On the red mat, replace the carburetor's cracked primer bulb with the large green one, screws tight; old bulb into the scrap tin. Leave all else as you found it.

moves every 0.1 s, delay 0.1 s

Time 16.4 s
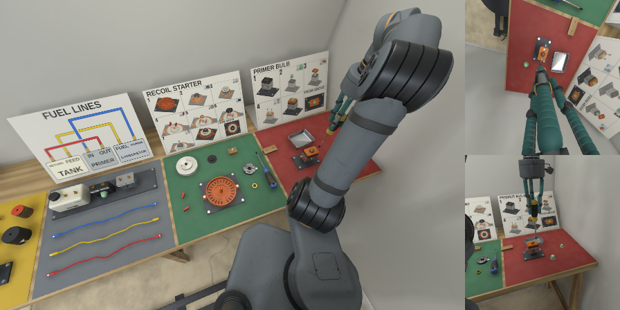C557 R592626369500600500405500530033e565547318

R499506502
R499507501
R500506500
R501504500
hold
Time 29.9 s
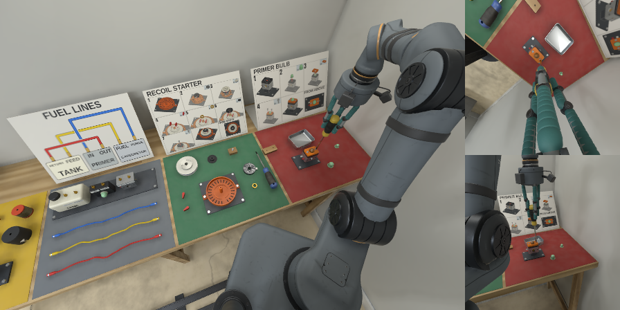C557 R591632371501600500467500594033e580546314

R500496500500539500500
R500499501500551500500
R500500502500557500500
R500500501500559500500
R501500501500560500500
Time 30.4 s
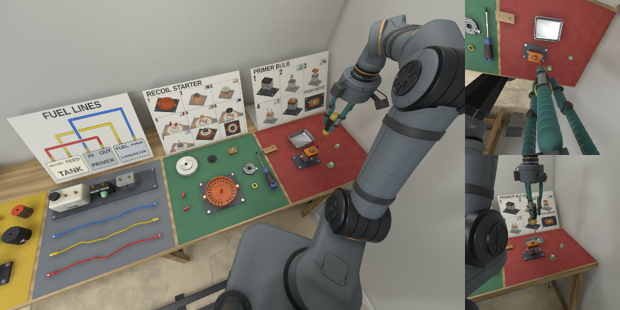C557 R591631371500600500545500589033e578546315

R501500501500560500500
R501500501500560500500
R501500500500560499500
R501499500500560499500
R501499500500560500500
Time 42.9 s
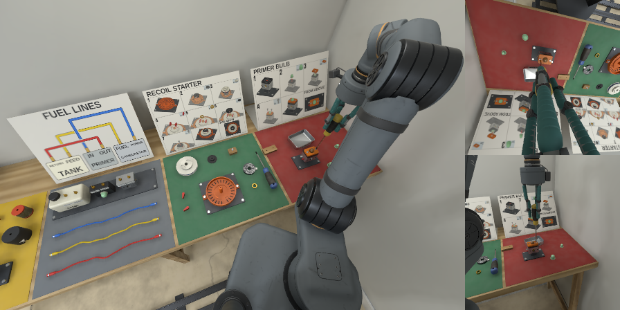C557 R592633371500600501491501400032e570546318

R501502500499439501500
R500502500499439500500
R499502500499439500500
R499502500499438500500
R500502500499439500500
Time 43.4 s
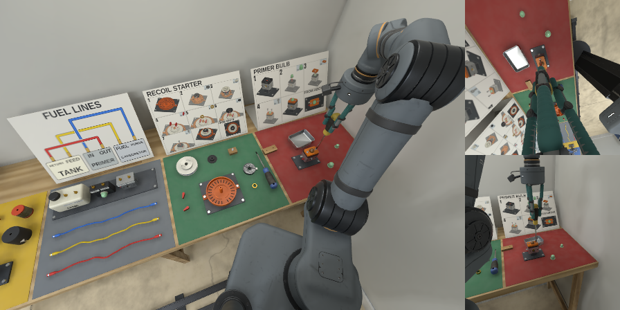C557 R592633372500600500586500448032e573546318

R500502499499439501500
R500502499499439500500
R500502499500438500500
R500502499500439500500
R500502499499439500500
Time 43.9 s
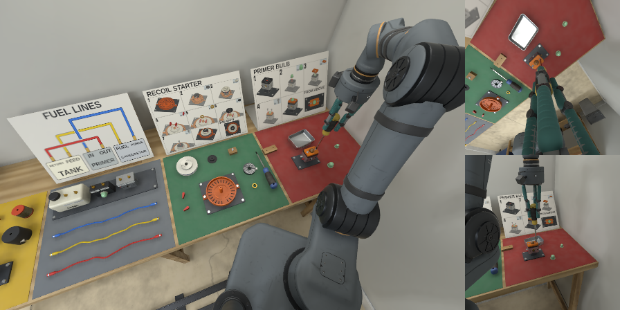C557 R592633372500600500584500554032e577546316

R500502499499438500500
R500502499500438500500
R501502498500440500500
R501502499500444500500
R501502499499452500500
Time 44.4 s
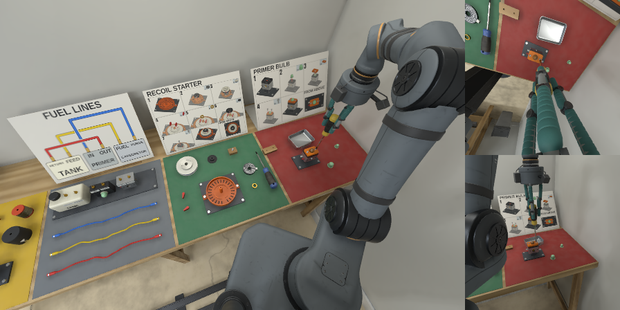C557 R591632371501600500491500600032e579546315

R500502500499470500500
hold
R500502499500497500500
hold
hold
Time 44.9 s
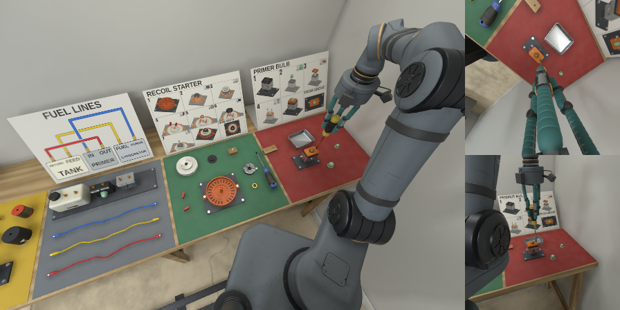C557 R592632371501600501465500594032e580546314

R500498500
R500494500499503500500
R500493500500519500500
R500496500500538500500
R500499501500551500500
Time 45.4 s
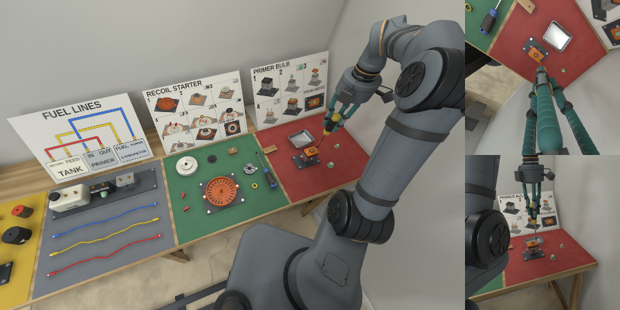C557 R592630371501600500493500600032e579546314

R500500502500557500500
R500500501500559499500
R500500500500560500500
R500500500500560500500
R501500501500560500500
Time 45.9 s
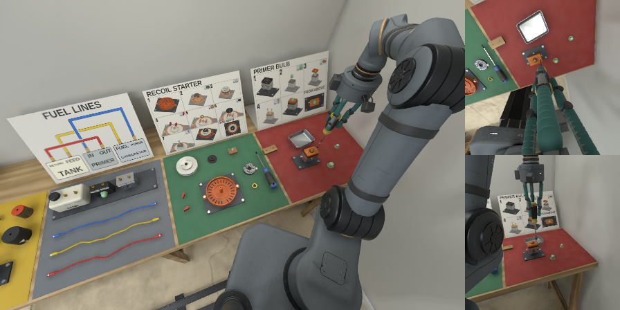C557 R592631371500600500586500551032e577546316

R501500501500560500500e491500505
R500500500500560500500
R500499500500559499500
R501499500500560499500
R502500499500560500500
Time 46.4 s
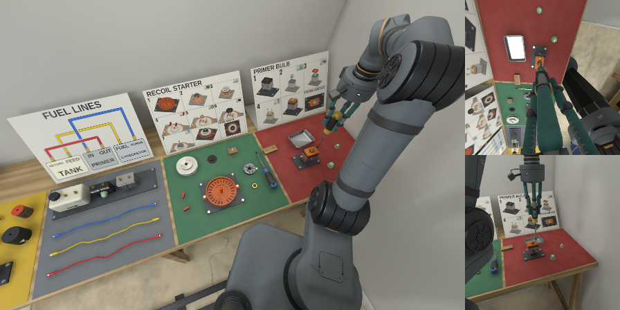C557 R592630371500600500577500436032e572546317

R501500499500560500500
R500500500500559500500
R500500500500560499500
R500500499500560499500
R500499499500560500500
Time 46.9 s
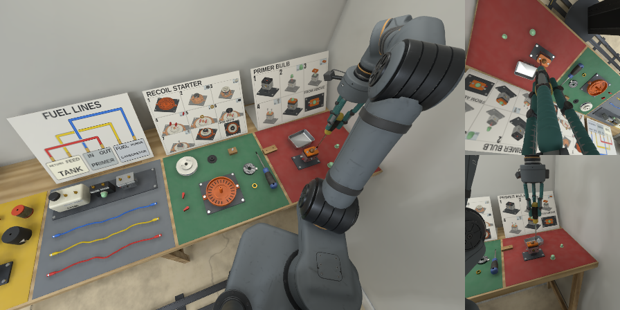C557 R592631371500600501487500401032e569546318

R500499499500560500500
R500501499500559500500
R500505499499555499500
R499508499499544499500
R500506500500508500500
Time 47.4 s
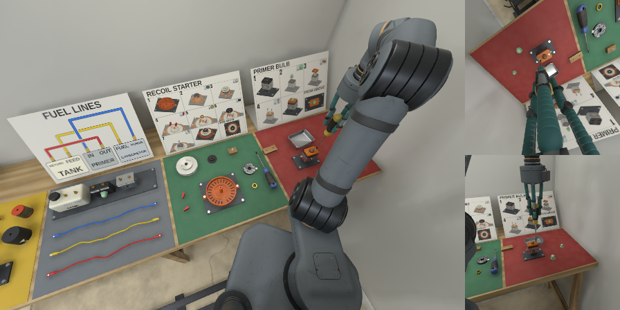C557 R592632371500600501409501459032e566547319

R500503500500471500500
R501502501500450501500
R501502501499442500500
R500502501499439500500
R500502500500439500500
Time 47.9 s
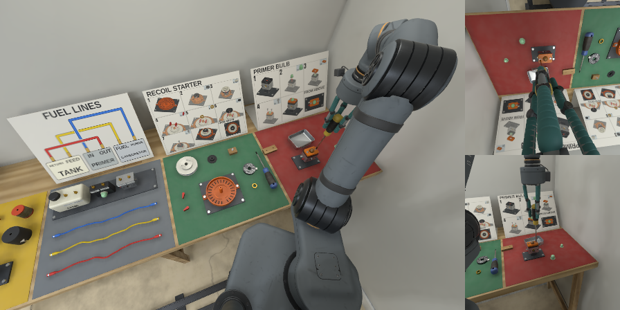C557 R592632371500600500469500405032e568546319

R500502500500439501500
R500502500499438501500
R500502500499438500500
R499502500499438500500
R499502500499439500500
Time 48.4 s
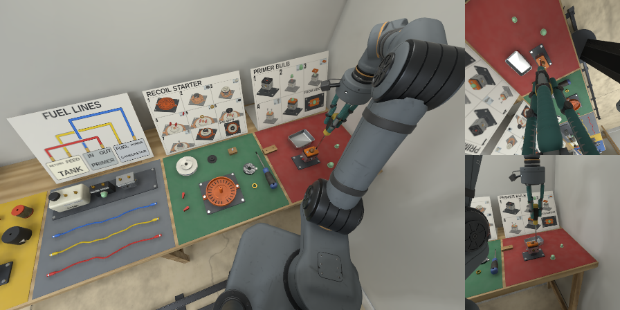C557 R592632372500600500579500439032e572546318

R500502500499439500500
R500502499499438501500
R500502499499439500500
R500502499499439500500
R500502499499439500500
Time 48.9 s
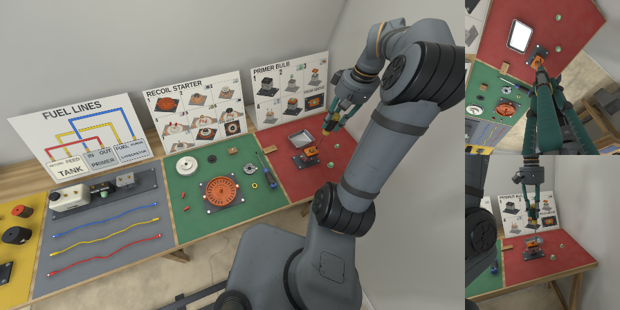C557 R591632372500600500594500534032e575546317

R500502499499439500500
R500502498500439500500
R501502498500438500500
R501502499499439500500
R501502499499444500500
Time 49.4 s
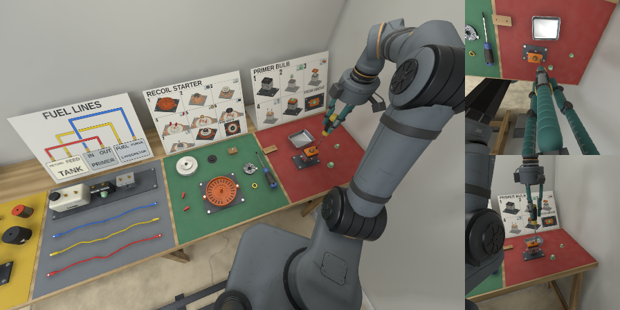C557 R591632371501600500510500599032e578546315

R501502499500452500500
R500502499500470500500
hold
R500502500499497500500
hold
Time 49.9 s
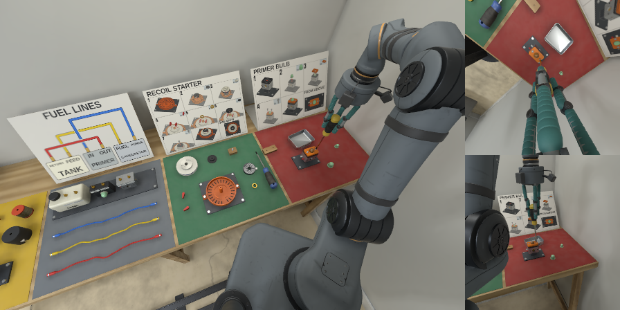C557 R592632371501600500466500594032e580546314

hold
R500498499
R500494500500503500500
R500493500500519499500
R500496500500538499500
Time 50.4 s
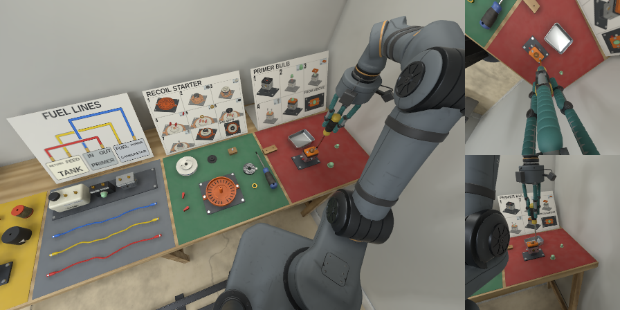C557 R591631371501600500477500597032e579546314

R499499501500551500500
R499500501500557500500
R500500501500560500500
R500500500500560500500
R500500501500560500500
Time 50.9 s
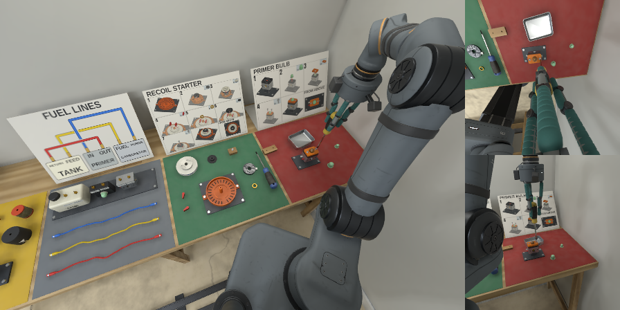C557 R591630371501600500572500569032e576546316

R501500501500560500500
R501500501500559500500
R501499500500559500500
R501499500500560499500
R501500500500560499500
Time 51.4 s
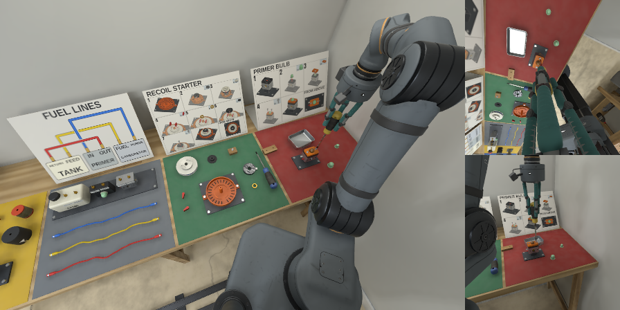C557 R592630371499600499594500465032e574546317

R501500500500560499500
R501500499500560500500
R501500499500560500500
R500500499500559499500
R500499500500559499500
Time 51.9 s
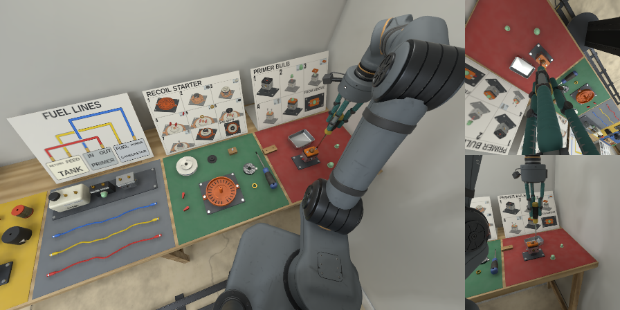C557 R592631371499600500510500400032e570546318

R500499499500560499500
R500500499500560500500
R500501499500559500500
R499504499500555499500
R499508499500544499500
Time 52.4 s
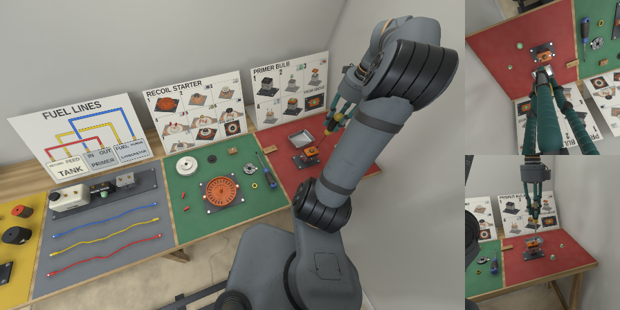C557 R592631371500600501416500446032e566546319

R500506500500508500500
R500503500499472500500
R501502501499450501500
R501502501499442501500
R500502500500440501500
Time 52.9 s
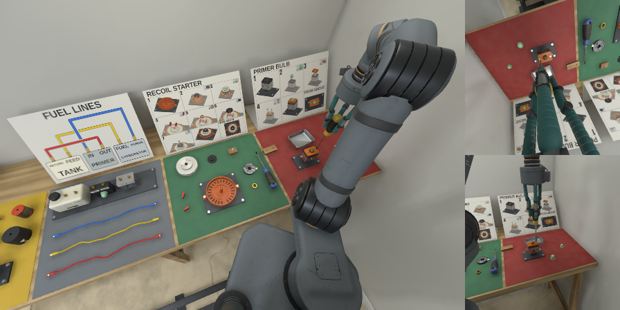C557 R592632371500600500449500414032e568547319

R499502500500439500500
R499502500500439500500
R500502501499439500500
R500502500499440501500
R500502500499440501500
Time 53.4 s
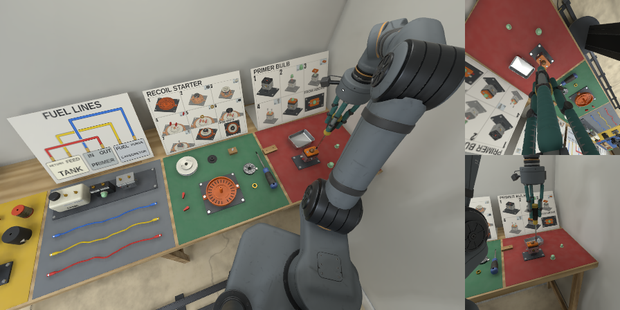C557 R592632372500600500555500416032e572546318

R500502499499439501500
R499502499499439500500
R499502499500439500500
R499502499499439500500
R500502499499439500500
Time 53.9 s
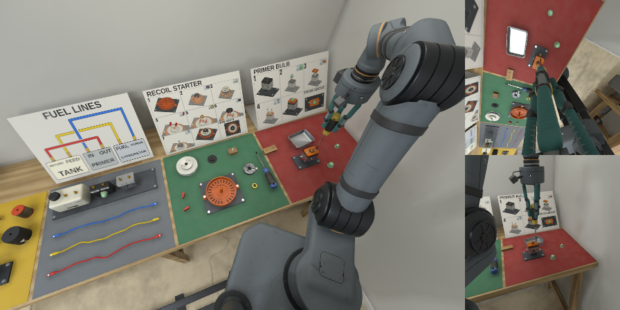C557 R592632372500600500599500513032e575546317

R500502499499439500500
R500502499499439501500
R500502499499439500500
R500502499500439500500
R501502499500440500500
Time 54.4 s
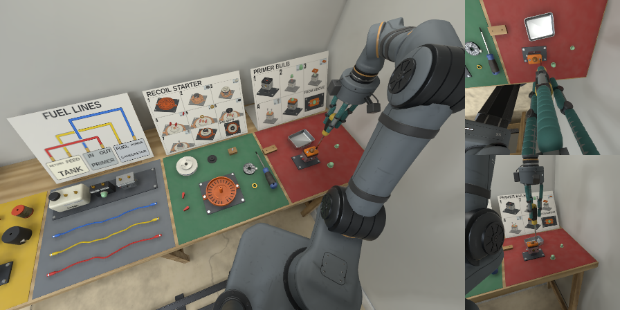C557 R591632371501600500531500595032e578546315

R501502499499444500500
R501502499499452500500
R501502499500471500500
R500502499500489500500
hold
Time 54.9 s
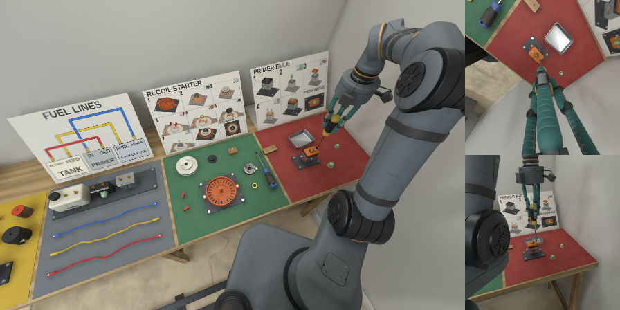C557 R592632371501600501465500594032e580546314

hold
R500497500
R501493500499503500500
R501489501500518500500
R500490500500536500500
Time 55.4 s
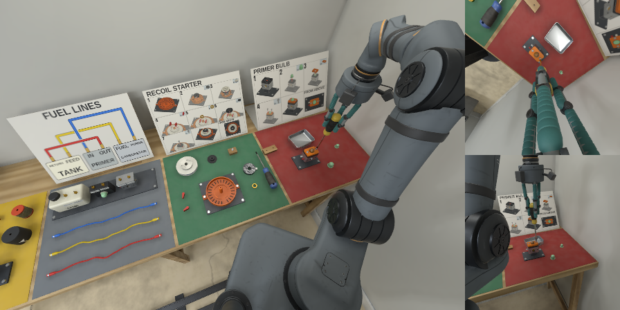C557 R592629371501600500483500599032e579546314

R498493500500548500500
R498498500500553500500e491499503
R498500501500554500500
R497500500500555499500
R497500499500556499500
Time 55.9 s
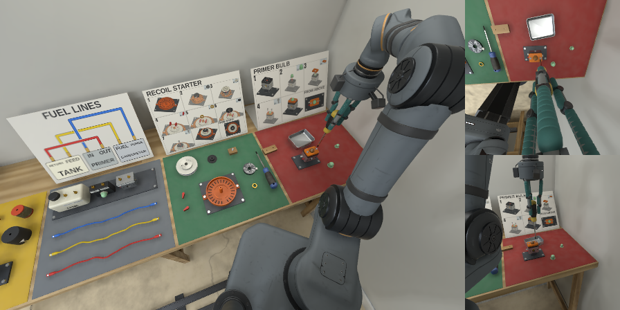C557 R591628371501600499566500575032e575545315

R496500499500556500500
R495500499500556500500
R495500498500556500500
R494499498500555500500
R494499498500555500500
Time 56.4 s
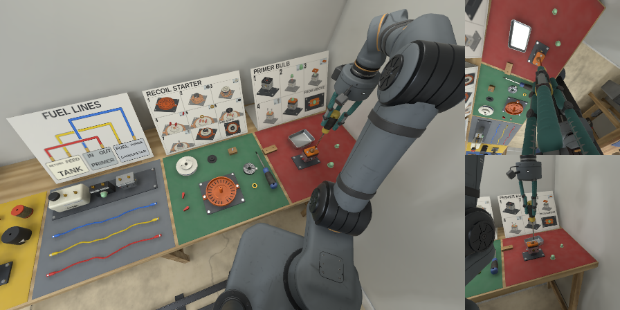C557 R588628370500600500598500480032e571545315

R494500498500556500500
R494500498500556500500
R495500497500556499500
R495500497500556499500
R495500497500555500500
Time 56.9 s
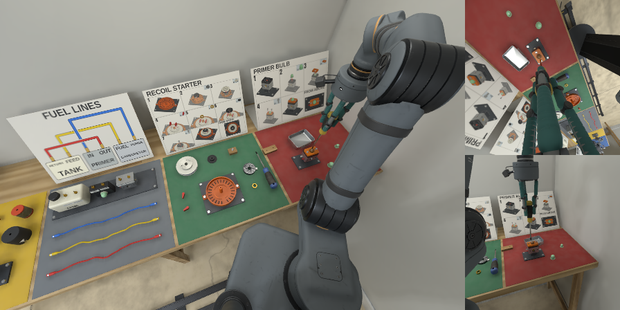C557 R585628369500600500532501405032e566544314

R495500498499555500500
R495499498499556500500
R495499498500556499500
R496500498500555499500
R497500498500556500500
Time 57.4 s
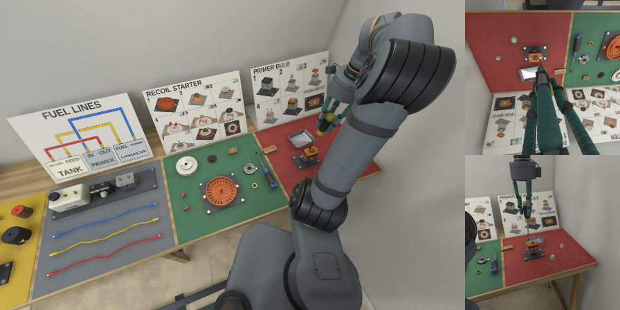C557 R583628368500600501435500424032e560544314

R499502499500556500500
R499504499500555500500
R499505499499555499500
R499505500499555499500
R499505500500551499500
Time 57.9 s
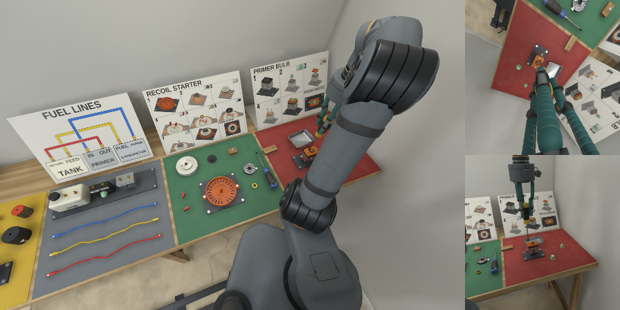C557 R582630367500600500402500518032e557545315

R500506500500544500500
R500507500500527500500
R500508500500506500500
R500506500500483500500
R500503500500464500500
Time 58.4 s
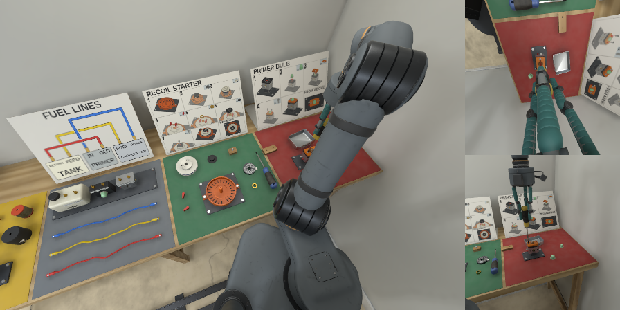C557 R582633367501600501409501541032e556546316

R501503500500451500500
R501503501500446501500
R501503501500443501500
R500503501500443500500
R500502500500443500500
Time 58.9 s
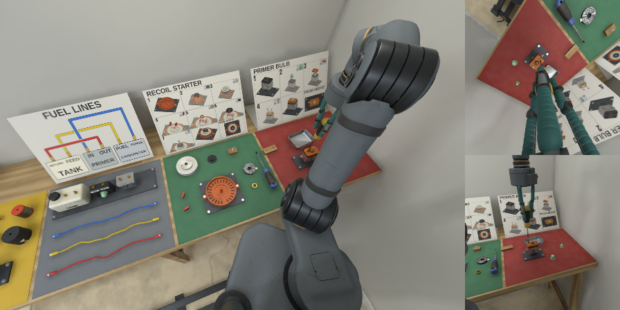C557 R582633367500600501411501454032e559545315

R500502500500443500500
R500502500500444501500
R500502501499443501500
R500502501499443501500
R500502500499443500500
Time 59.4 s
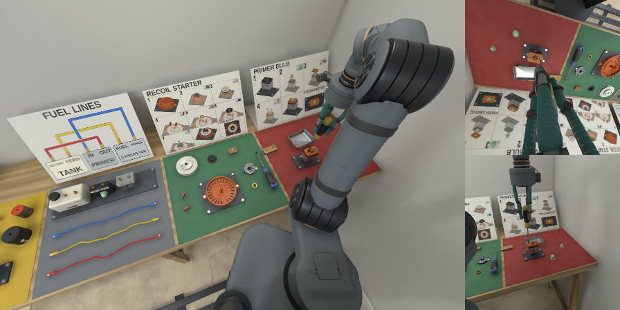C557 R582633368500600500495500400032e562544315

R500502500500444500500
R500502500500444500500
R500502500499443501500
R500502500499443500500
R499502500500443500500
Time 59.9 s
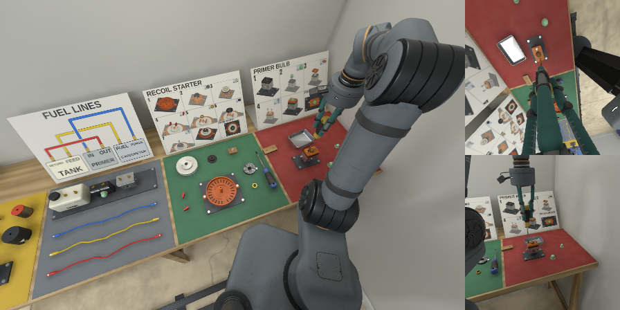C557 R582633368500600500584500445032e566544314

R500502499500444500500
R500502499499444500500
R500502500499443500500
R500502500499443500500
R500502499500443500500
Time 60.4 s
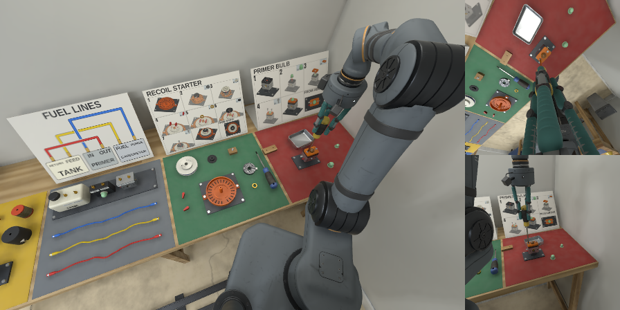C557 R582633368500600499590500544032e569544313

R500502499500443500500
R501502499500443500500
R501502500499444500500
R501502500499444500500
R501502499500447500500
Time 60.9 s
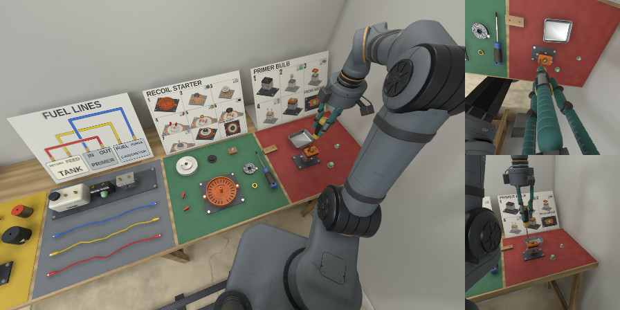C557 R582633368501600499507500600032e573544312

R501502499500455500500
R501502499500473500500
R500502500
R500502500
R500502500500499500500
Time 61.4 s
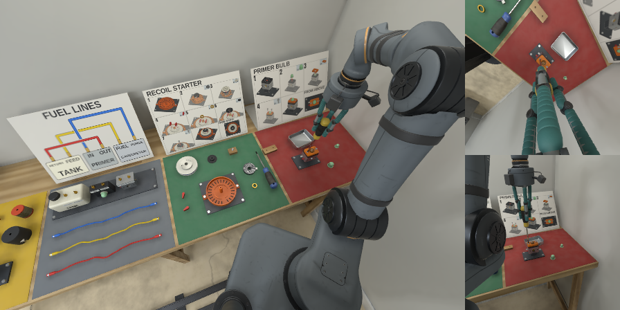C557 R582633367501600500466500594032e574544311

hold
hold
R500498500
R500494500500503500500
R500493500500519500500
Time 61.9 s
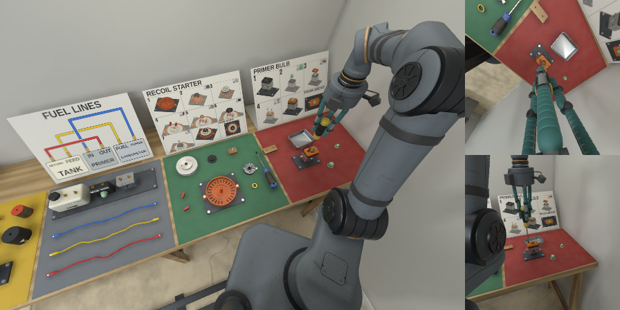C557 R582632367501600500467500594032e574544310

R500496500500538500500
R500499501500551500500e491499504
R500500501499556500500
R499500501499559499500
R500500501500558499500
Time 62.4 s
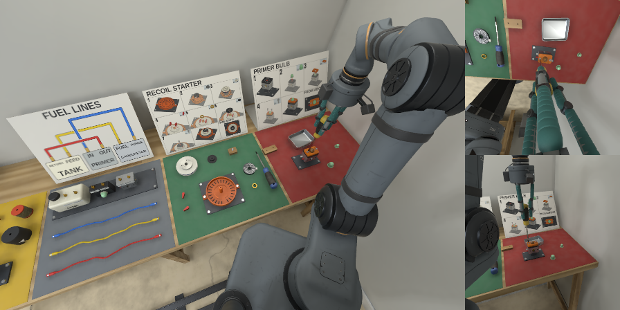C557 R582631367500600499555501584032e570543312

R500504500500555499500
R500508500500544500500
R500507500500508500500
R501505500500471500500
R501505500500450500500
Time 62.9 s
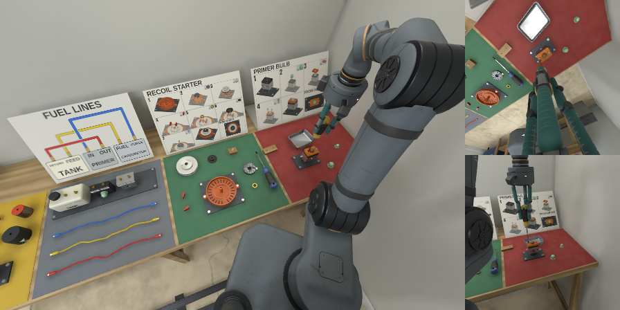C557 R582632368500600499582500557032e569544313

R501505500500442500500
R501505500500440500500
R501505500500440500500
R501505500500443500500
R501505500500451500500
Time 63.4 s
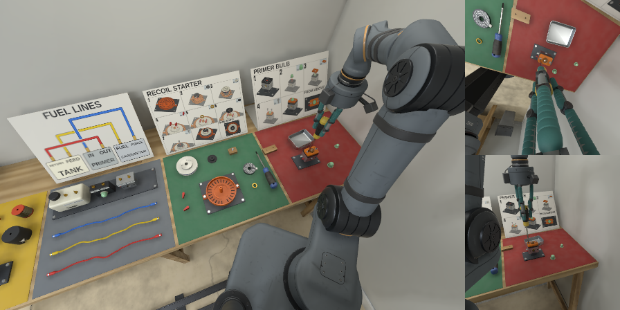C557 R582632367501600500482501598032e573544312

R501505501500471500500
R501505501500489500500
hold
hold
R500498501
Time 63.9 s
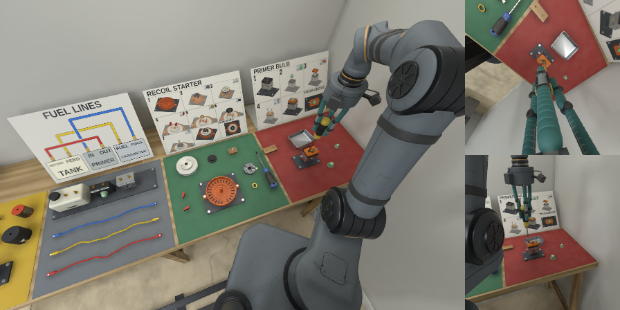C557 R582632367501600500466501594032e574544312

R500492501500502500500
R500490501500518500500
R499493500500538500500
R499497500500551500500
R500499501500556500500
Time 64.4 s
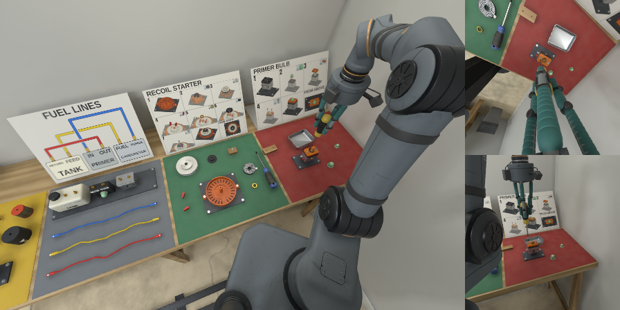C557 R582629367501600500514500599032e572543311

R500500501500559500500
R500500501500558499500
R500500500500548499500
R500500500500537500500
R501499500500525500500
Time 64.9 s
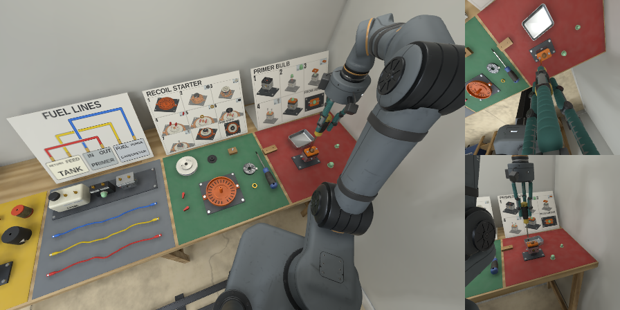C557 R582629368500600499588500547032e569543312

R501499500500516500500
R500500500500508500500
R500500500500504500500
R500500500
hold
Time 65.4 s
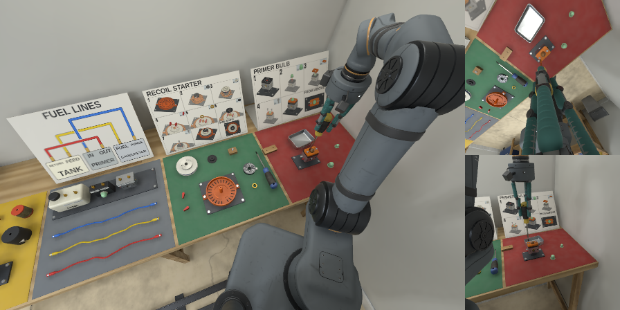C557 R582629368500600499595500532032e569543312

hold
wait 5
R500504501501501500500
R499509501
R499511500
R500509500501497500500
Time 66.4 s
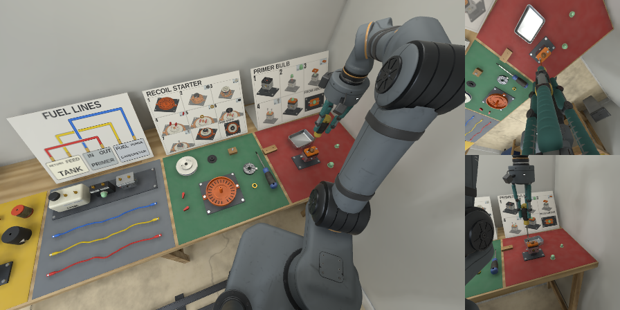C557 R582632368500600500595500531032e569543313

R500505500501483500500
R500503500500467500500
R501503500500455500500
R501503500500450500500
R501503500500448500500
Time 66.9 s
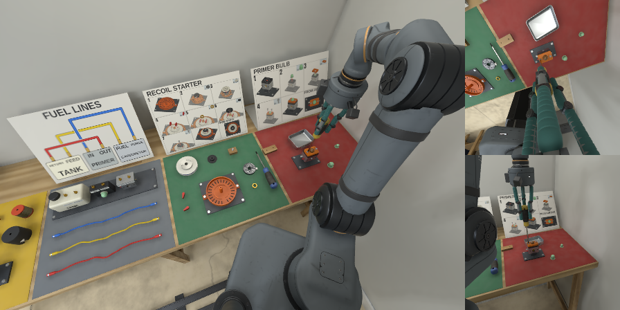C557 R582633368500600500552500585032e571543312

R501503500500448500500
R501503500500448500500
R501503500501448500500
R500503500501452500500
R500503501500459500500
